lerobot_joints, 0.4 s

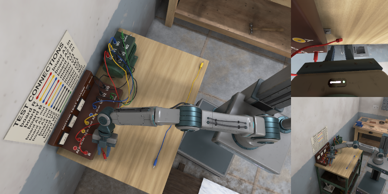R joints 65 66 -1 48 49 67 78, 503 -586 54, 67 20 -72, -29 96 0, 31. Torso joints 497. Base. Camera 440 -411 1171, -25 -12 -96, -49 87 2
{"j1.pos": 64.7, "j2.pos": 66.3, "j3.pos": -0.8, "j4.pos": 48.3, "j5.pos": 49.1, "j6.pos": 67.5, "j7.pos": 77.5, "grip.pos": 28, "t1.pos": 496.8, "forward.pos": 0.0, "left.pos": 0.0, "turn_left.pos": 0.0}

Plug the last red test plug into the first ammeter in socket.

{"j1.pos": 63.9, "j2.pos": 70.5, "j3.pos": -0.6, "j4.pos": 43.0, "j5.pos": 48.1, "j6.pos": 69.7, "j7.pos": 76.9, "grip.pos": 28, "t1.pos": 496.8, "forward.pos": 0.0, "left.pos": -0.1, "turn_left.pos": 0.0}
